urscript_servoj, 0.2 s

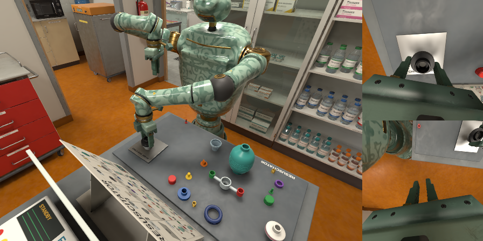R joints 125 43 -87 132 -101 113 -58, 333 -149 271, 0 0 -100, 94 34 0, 18. L joints 98 5 -104 65 122 -92 73, 559 9 64, 1 0 -100, 25 97 0, 57. Torso joints 288. Base. Camera 925 489 625, -62 -49 -61, -63 77 2
servoj([2.1746, 0.7575, -1.5264, 2.2965, -1.7547, 1.9763, -1.0130]) # right
rq_move(213) # right
servoj([1.7156, 0.0802, -1.8072, 1.1334, 2.1281, -1.6036, 1.2730]) # left
rq_move(122) # left
set_torso([0.288])
set_base([0.000, 0.000, 0.0000])

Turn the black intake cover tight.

servoj([2.1749, 0.7580, -1.5258, 2.2975, -1.7542, 1.9766, -1.0126]) # right
servoj([1.6695, 0.0848, -1.7276, 1.1302, 2.0790, -1.6741, 0.8243]) # left
rq_move(124) # left
set_base([0.000, 0.000, 0.0002])
